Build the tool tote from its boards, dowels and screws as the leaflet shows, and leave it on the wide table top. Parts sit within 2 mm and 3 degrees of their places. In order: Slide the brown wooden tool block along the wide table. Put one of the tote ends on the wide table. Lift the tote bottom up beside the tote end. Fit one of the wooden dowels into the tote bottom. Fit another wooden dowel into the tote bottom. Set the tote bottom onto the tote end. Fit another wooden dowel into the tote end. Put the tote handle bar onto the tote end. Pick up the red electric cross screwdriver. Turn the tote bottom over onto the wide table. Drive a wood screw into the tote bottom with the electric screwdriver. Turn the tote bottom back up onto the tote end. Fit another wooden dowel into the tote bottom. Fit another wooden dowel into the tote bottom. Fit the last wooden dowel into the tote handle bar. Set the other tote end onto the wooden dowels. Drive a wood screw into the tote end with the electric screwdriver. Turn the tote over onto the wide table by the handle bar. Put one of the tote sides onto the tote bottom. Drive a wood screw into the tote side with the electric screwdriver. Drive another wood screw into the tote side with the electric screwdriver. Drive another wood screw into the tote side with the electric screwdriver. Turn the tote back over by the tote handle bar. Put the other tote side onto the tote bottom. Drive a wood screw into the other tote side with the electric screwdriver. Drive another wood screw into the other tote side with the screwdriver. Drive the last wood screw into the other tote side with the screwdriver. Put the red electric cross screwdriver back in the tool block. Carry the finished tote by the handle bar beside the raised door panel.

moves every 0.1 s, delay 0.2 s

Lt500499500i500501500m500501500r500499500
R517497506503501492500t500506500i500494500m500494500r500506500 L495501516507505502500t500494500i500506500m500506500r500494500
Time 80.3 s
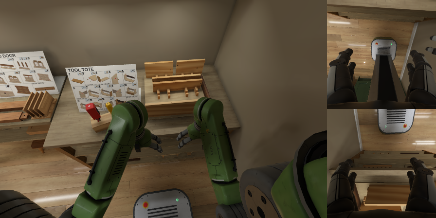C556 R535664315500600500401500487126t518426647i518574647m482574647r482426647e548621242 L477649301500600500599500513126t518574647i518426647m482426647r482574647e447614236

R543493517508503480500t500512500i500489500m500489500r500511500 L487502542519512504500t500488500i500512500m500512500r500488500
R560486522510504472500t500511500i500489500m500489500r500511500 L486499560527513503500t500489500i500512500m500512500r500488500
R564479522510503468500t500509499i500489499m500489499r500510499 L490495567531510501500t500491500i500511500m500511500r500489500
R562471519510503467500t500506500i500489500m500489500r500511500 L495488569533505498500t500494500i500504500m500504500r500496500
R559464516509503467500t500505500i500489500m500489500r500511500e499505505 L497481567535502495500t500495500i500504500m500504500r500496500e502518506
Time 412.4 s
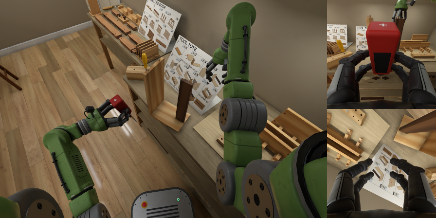C556 R561622373503600501403502525039t519472647i518528647m482528646r482472647e552588302 L454634340579513560560500420034t519525646i518475645m482475645r482525646e448636238

L467496501496489502500i498551467m498550469r498450469
L469497499496485503500i498551467m498550469r498450469
L471498499495483503500i498551467m498550469r498450469
L473498499495483504500i498551467m498550469r498450469
L475499499495483504500i498551467m498550469r498450469
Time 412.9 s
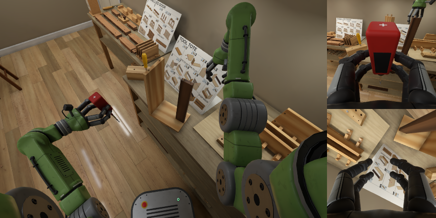C556 R561622373503600501403502525039t519472647i518528647m482528646r482472647e552588301 L434633341566520572574498433034t519525646i518475645m482475645r482525646e445634241

L477499499495482504500i498551467m498550469r498450469
L479500499495482504500i498551467m498550469r498450469
L480499499496483504500i498551467m498550469r498450469
L482499498496484503500i498551467m498550469r498450469
L489499498498490502500i498551467m498550469r498450469
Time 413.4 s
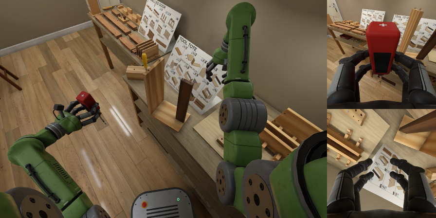C556 R561622373503600501403502525039t519472647i518528647m482528646r482472647e552588302 L421633342540532586591498459034t519525646i518475645m482475645r482525646e449634237

L496499499i498551467m498550469r498450469
Li498551467m498550469r498450469
Li498551467m498550469r498450469
Li498551467m498550469r498450469
Li498551467m498550469r498450469
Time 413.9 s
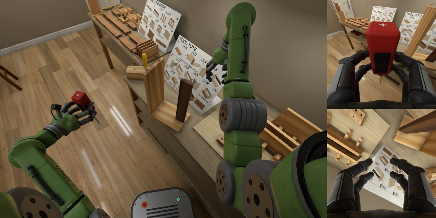C556 R561622374503600501403502525039t519472647i518528647m482528646r482472647e552588302 L416633342529535589595499470034t519525646i518475645m482475645r482525646e452633234

L501499498i498551467m498550469r498450469
L502499498i498551467m498550469r498450469
Li498551467m498550469r498450469
Li498551467m498550469r498450469
Li498551467m498550469r498450469
Rt500501500r500501500 Li498551467m498550469r498450469
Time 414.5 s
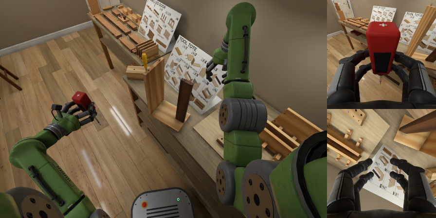C556 R561622374503600501403502525039t519472647i518528647m482528646r482472647e552588302 L417633342529535589595500470034t519525646i518475645m482475645r482525646e452633234

R513502493500497500500t500505500i500495500m500495500r500506500 Li498551467m498550469r498450469
R534506486500492500500 Li498551467m498550469r498450469
R549508481500489500500t500505500i500495500r500505500e518506487 Li498551467m498550469r498450469
R553509479500488499500t500501500i500499500m500499500r500502500e519505486 Li498551467m498550469r498450469
R553509479500488499500t500509498i500488497m500488497r500513496e519506488 Li498551467m498550469r498450469
R552510480500488499500t500501500i500498500m500498500r500501500 Li498551467m498550469r498450469
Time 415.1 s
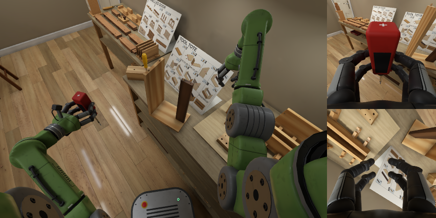C556 R576625368503600501401502513029t519478647i518523647m482524646r482478647e556591298 L417634342529535589595499470034t519525646i518475645m482475645r482525646e452634234

R551509481500488499500t500506499i500492498m500492498r500508498e519507492 Li498551467m498550469r498450469
R550509481500488499500t500497501i500504502m500503502r500495502e519504492 Li498551467m498550469r498450469
R551509479500488498500i500503501m500503501r500496501e520504493 Li498551467m498550469r498450469
R552509479500488498500e520503494 Li498551467m498550469r498450469
R552508480500488499500i500502500e521499495 Li498551467m498550469r498450469
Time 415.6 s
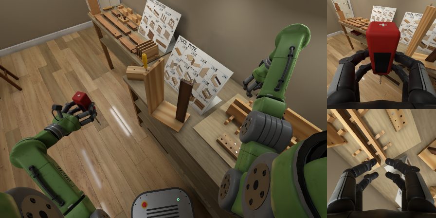C556 R603631358503600502400503491020t519482646i518518646m482518646r482483646e567594292 L417634342529535589595499470034t519525646i518475645m482475645r482525646e452633234

R552508480500487499500e523501496 Li498551467m498550469r498450469
R551509480500487498500 Li498551467m498550469r498450469
R551509480500488498500 Li498551467m498550469r498450469
R551508480500488498500 Li498551467m498550469r498450469
R551508480500488498500 L499499499i498551467m498550469r498450469
